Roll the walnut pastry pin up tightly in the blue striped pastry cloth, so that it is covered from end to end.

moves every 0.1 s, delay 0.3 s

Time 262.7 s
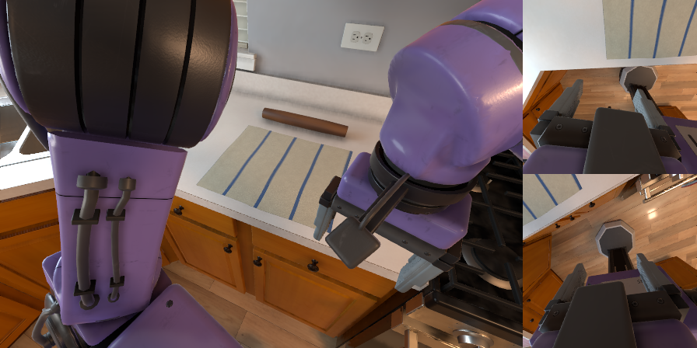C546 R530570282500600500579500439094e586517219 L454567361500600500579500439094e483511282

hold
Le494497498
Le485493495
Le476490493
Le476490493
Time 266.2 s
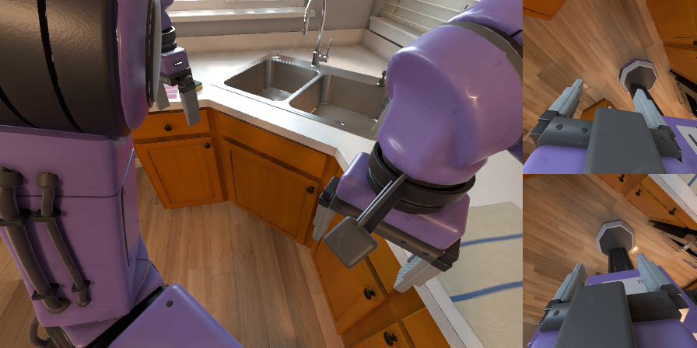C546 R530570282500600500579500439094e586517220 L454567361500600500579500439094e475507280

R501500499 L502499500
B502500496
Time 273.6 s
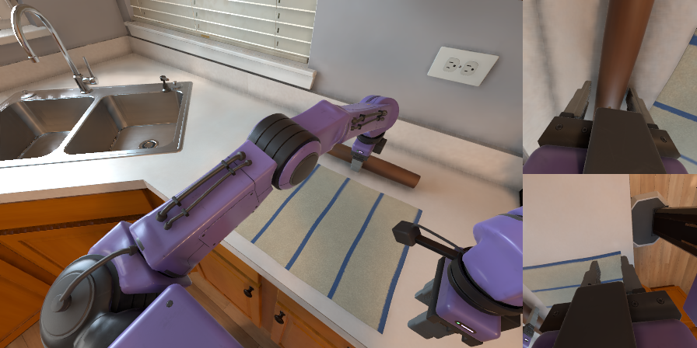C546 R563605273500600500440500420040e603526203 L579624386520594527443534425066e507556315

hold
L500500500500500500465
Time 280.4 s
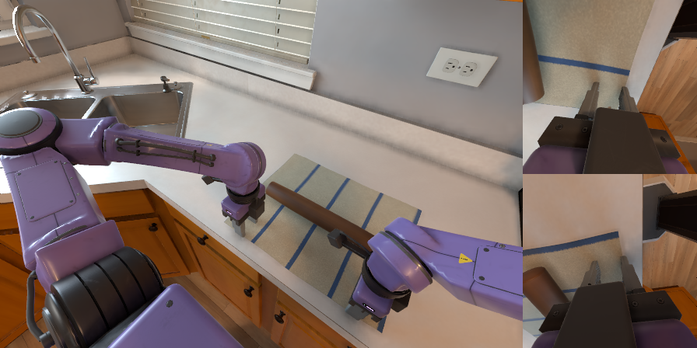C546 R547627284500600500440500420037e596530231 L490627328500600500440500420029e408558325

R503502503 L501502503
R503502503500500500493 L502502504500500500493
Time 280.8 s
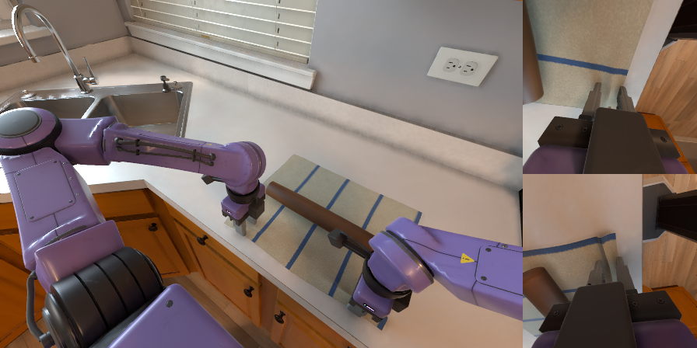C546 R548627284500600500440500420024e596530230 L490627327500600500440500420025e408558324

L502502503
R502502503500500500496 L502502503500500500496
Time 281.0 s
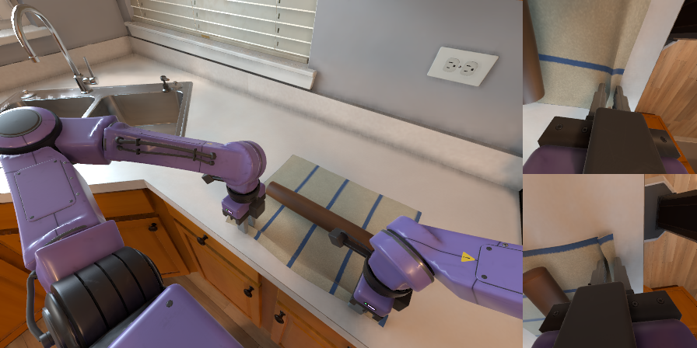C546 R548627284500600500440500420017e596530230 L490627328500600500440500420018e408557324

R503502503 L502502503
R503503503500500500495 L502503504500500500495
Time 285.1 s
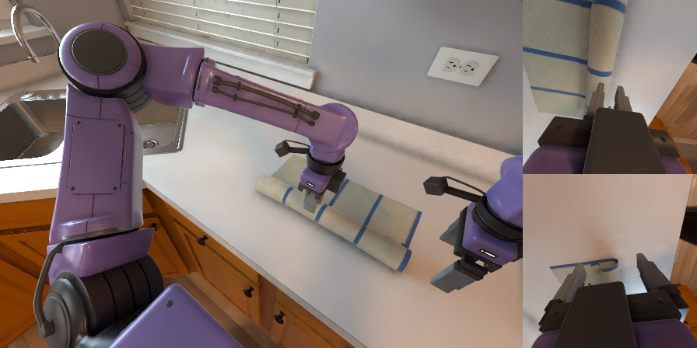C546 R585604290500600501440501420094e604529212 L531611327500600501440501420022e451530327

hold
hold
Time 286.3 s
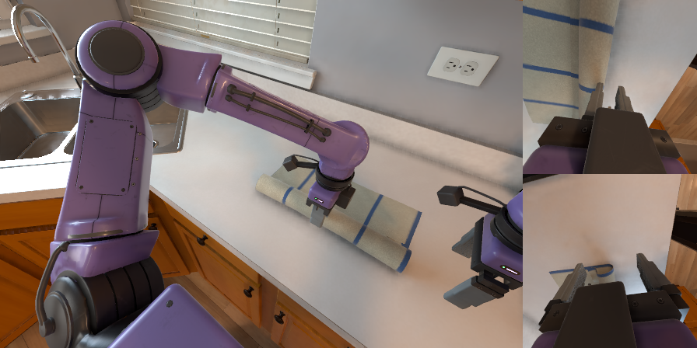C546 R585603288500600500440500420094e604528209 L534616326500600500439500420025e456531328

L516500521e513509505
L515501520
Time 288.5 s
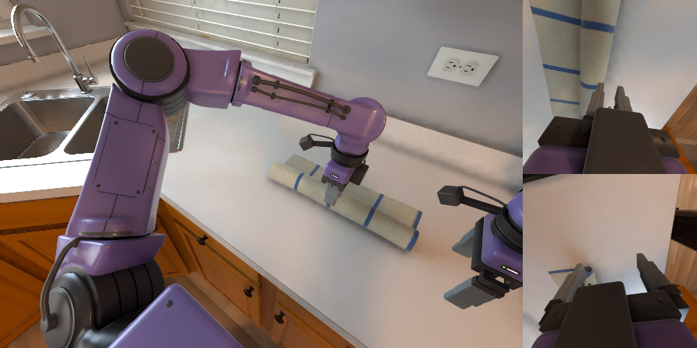C546 R585603288500600500440500420094e605528209 L543611337500600500439500420023e463533329

L498506497
L499511499
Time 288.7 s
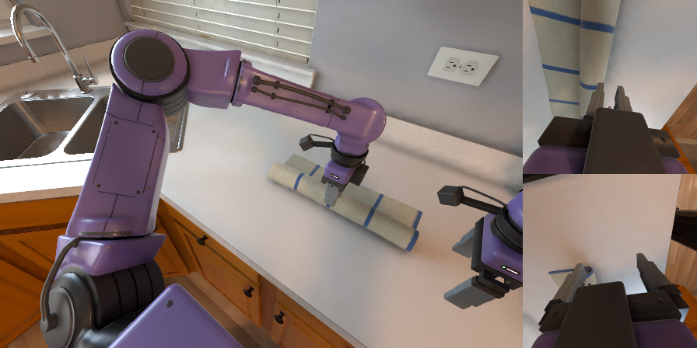C546 R585603288500600500440500420094e604528209 L543612337500600500439500420023e463533329

L501512502
L506509509
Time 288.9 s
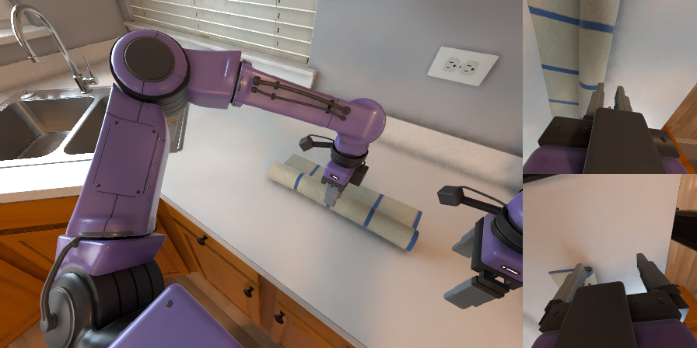C546 R585603288500600500440500420094e605528209 L543612337500600500439500420023e463533329

L511503515
L515499519e513509504
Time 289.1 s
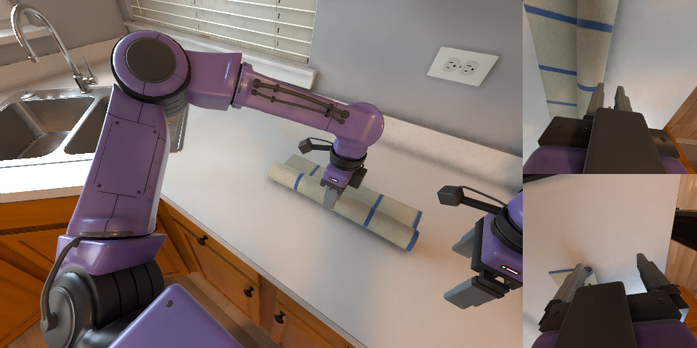C546 R585603288500600500440500420094e605528209 L543615337500600499440499420023e463534329

L515499520e514510504
L515500520e514510503
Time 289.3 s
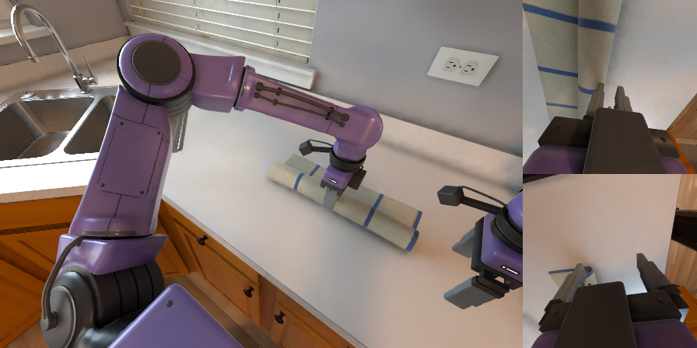C546 R585603288500600500440500420094e605528209 L544615339500600499439500420023e465535330

L515501520e515510502
L515503520
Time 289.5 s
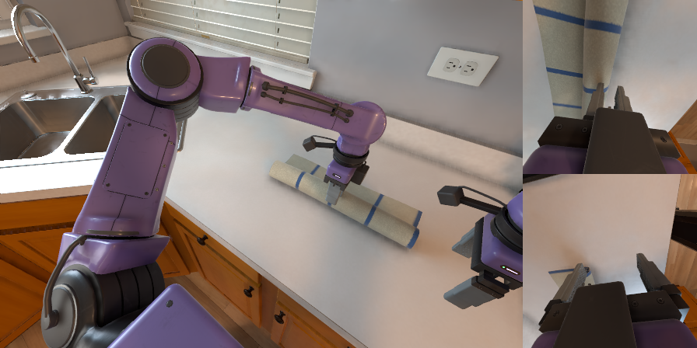C546 R586603288500600500440500420094e605528209 L548615344500600500439500420023e467537331

L515503519
L515503519
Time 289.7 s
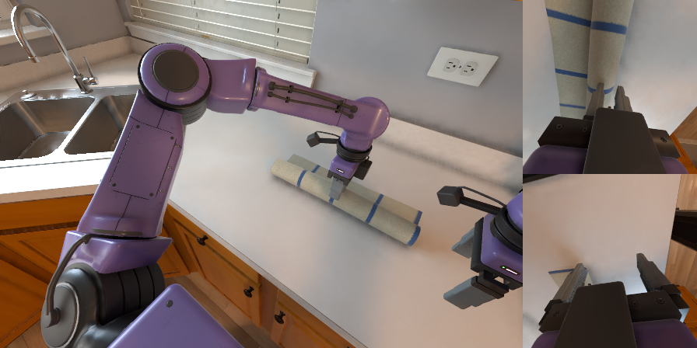C546 R585603288500600500440500420094e604528209 L550615346500600499440499420023e470538331

L515502519
L514500519
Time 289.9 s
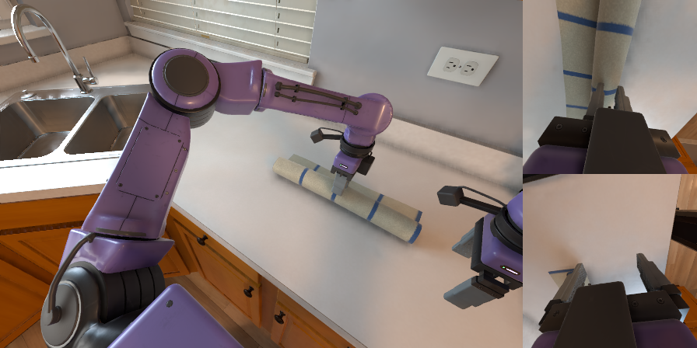C546 R586603288500600500440500420094e605528209 L552615350500600499439499420023e473540331

L514500519
L515501520
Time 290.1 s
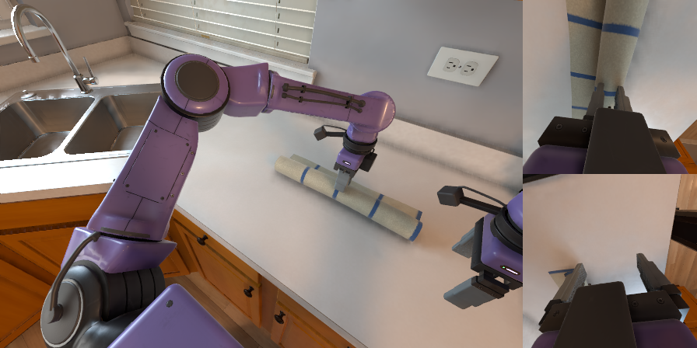C546 R585603288500600500440500420094e605528209 L555615353500600499439499420023e476542331

L515501520
L510496513
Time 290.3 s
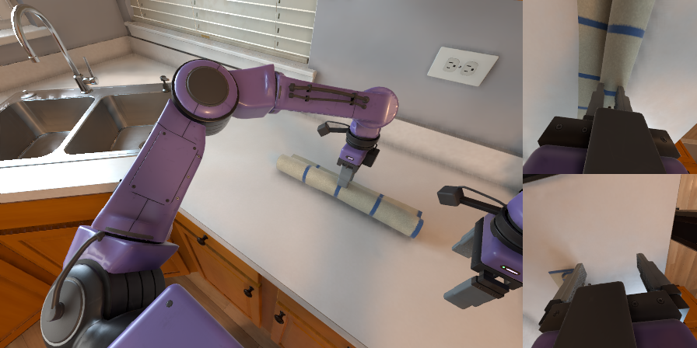C546 R586603288500600500440500420094e605528209 L558615357500600499439499420023e479544331

L502490503501500499500
L492487489503500498500
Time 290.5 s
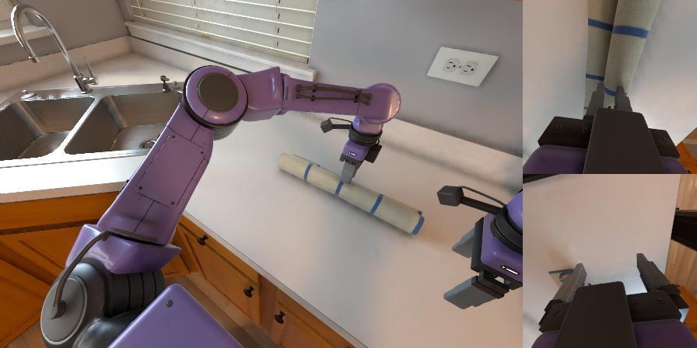C546 R585603288500600500440500420094e605528209 L560615360500600499439499420023e483546330

L482489477504500497500e468478502
L476495469505500496500
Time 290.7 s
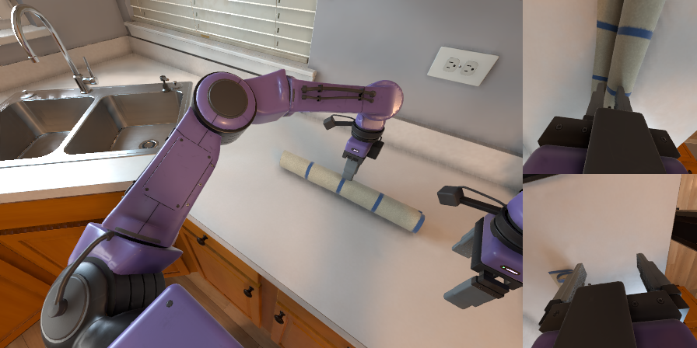C546 R585603288500600500440500420094e604528209 L561614361500600499439499420023e484546329

L475500468505500496500
L483502477504500497500
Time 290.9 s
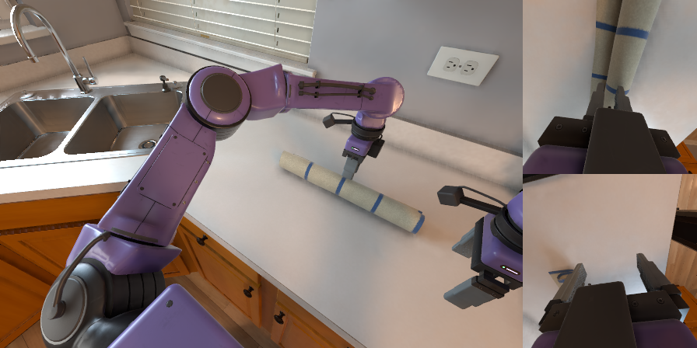C546 R585603288500600500440500420094e604528209 L557611356502600503439503420023e479542330

L491502488
hold
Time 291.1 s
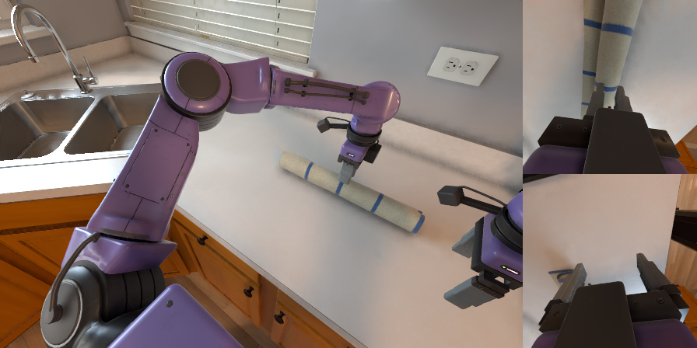C546 R586603288500600500440500420094e605528209 L553611351505600506440508421023e472538330

hold
hold
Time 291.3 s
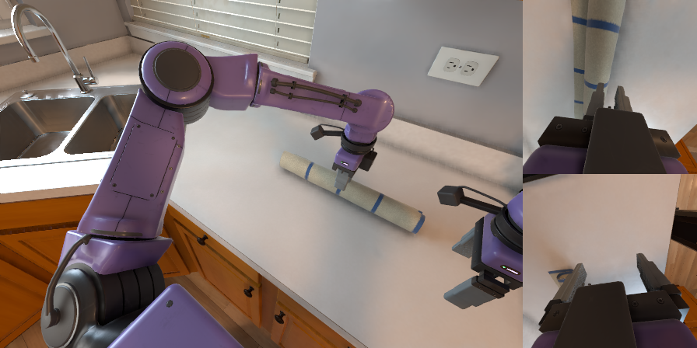C546 R586603288500600500440500420094e605528209 L552611349506600507440509421023e469536330

L498504498
L497508496
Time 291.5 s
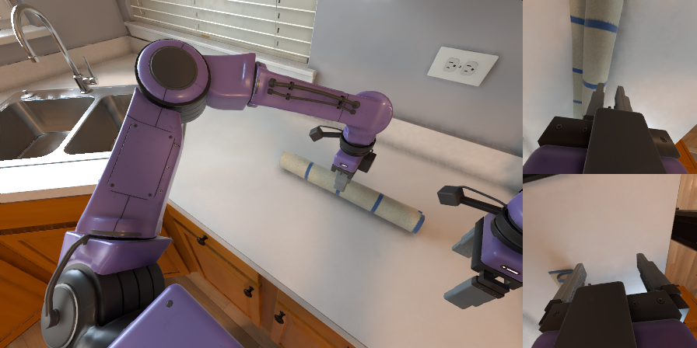C546 R585603288500600500440500420094e604528209 L552612349505600507440509421023e469536330

L498512498
L502512502
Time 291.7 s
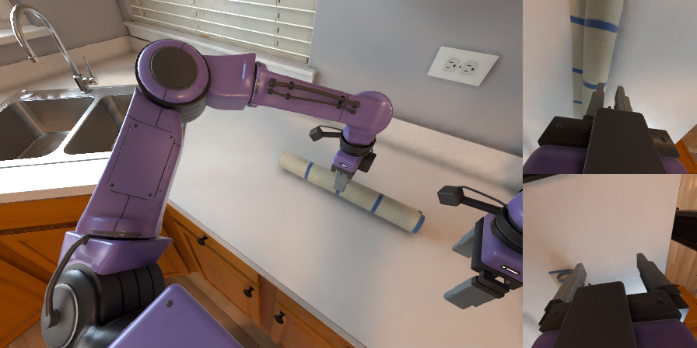C546 R585603288500600500440500420094e605528209 L552612349505600507440509421023e469536330

L507508510
L513503517
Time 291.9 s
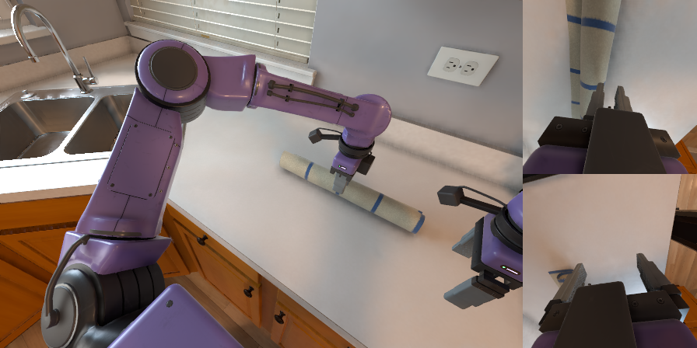C546 R585603288500600500440500420094e605528209 L551614348505600507440509421023e469537330

L516499521
L517500522
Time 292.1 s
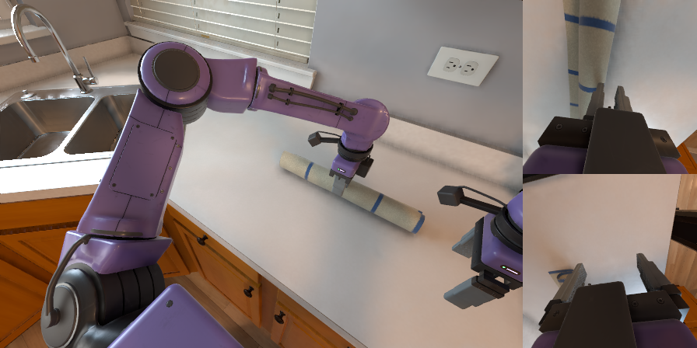C546 R585603288500600500440500420094e605528209 L553616350505600507440509421023e470538330

L517501522e518515502
L517502523
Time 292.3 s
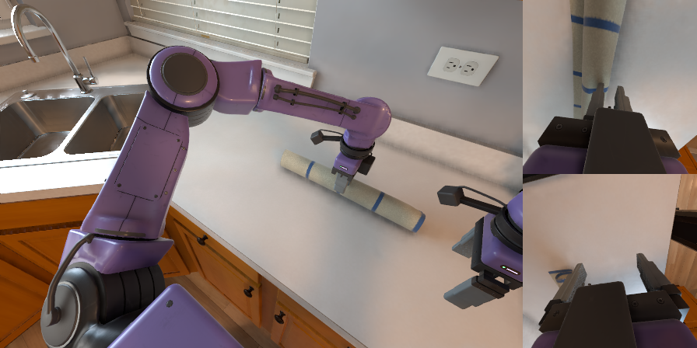C546 R586603288500600500440500420094e605528209 L555615353505600507440509421023e473539331

L516502522
L516501521
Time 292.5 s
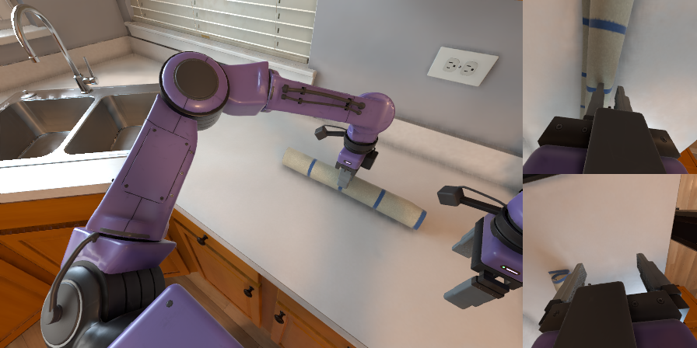C546 R585603288500600500440500420094e605528209 L558615358505600507440509421023e476541331

L516501521
L516499521
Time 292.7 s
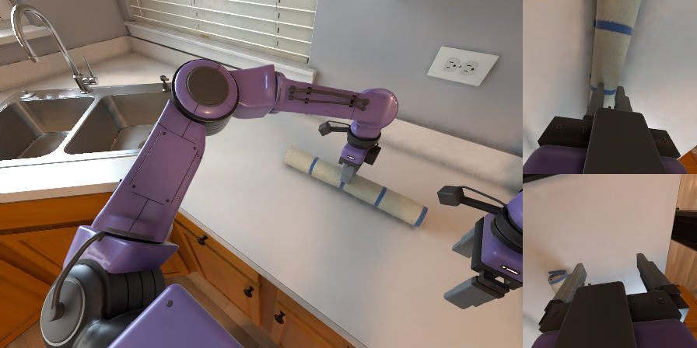C546 R585603288500600500440500420094e605528209 L561615361505600507440508421023e480544331

L517498522
L516499522
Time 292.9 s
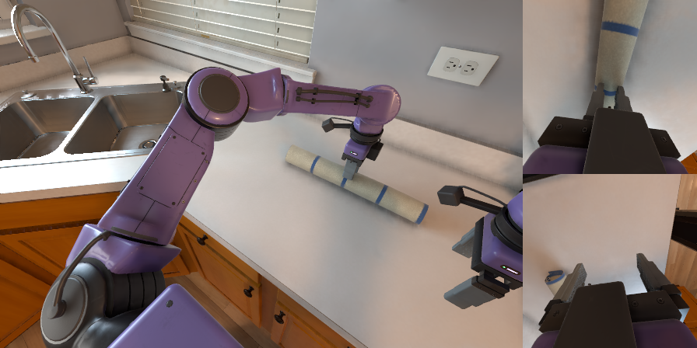C546 R585603288500600500440500420094e605528209 L564614365505600506440508421023e483547330

L511496515
L504491505
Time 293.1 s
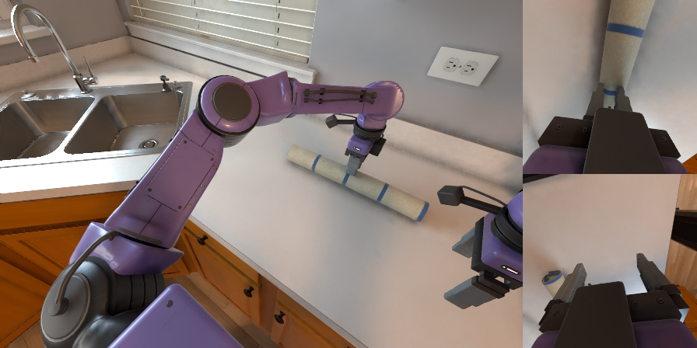C546 R586603288500600500440500420094e605528209 L567614369505600506440508421023e488550330

L496486495
L491483489
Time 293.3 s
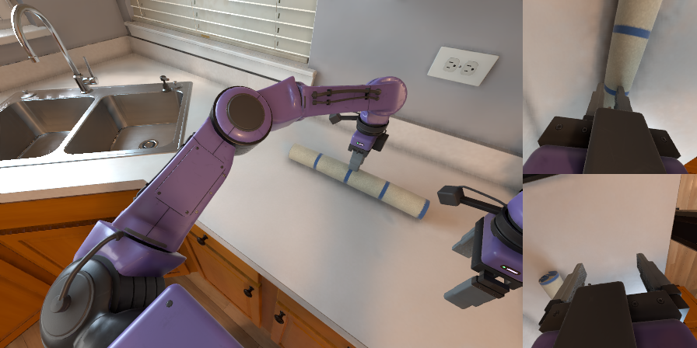C546 R585603288500600500440500420094e604528209 L568613371505600506440508421023e491553328

L491487490
hold
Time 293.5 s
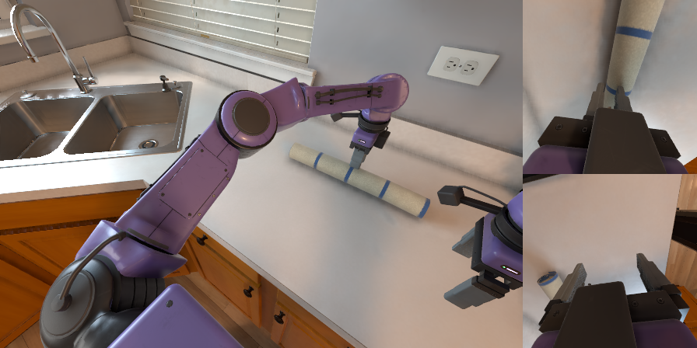C546 R585603288500600500440500420094e604528208 L568612370505600507440508421023e491551328

hold
hold
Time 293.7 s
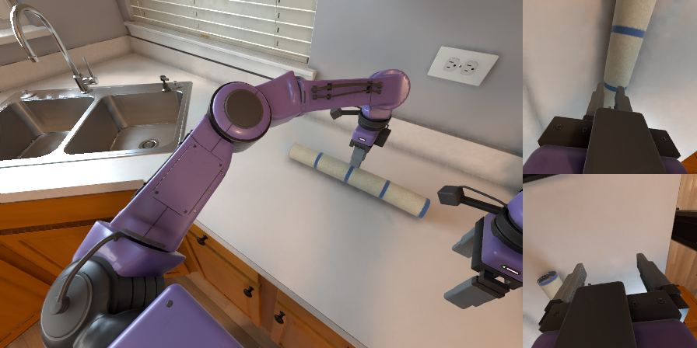C546 R586603288500600500440500420094e605528209 L567609368505600507440509421023e488548328

hold
L492498499499500500505
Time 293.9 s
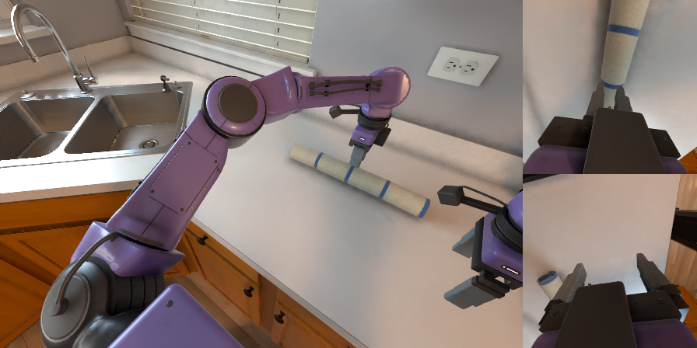C546 R585603288500600500440500420094e604528209 L566608368505600507440509421023e488548328

L482497498499500500517
L465494498499500501500e463486511
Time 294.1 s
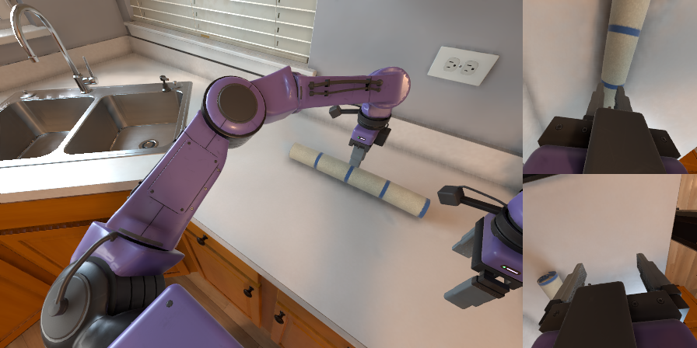C546 R585603288500600500440500420094e604528209 L566609368505600507440509421023e488548328

L450492497499500501513
L439490497498500501500
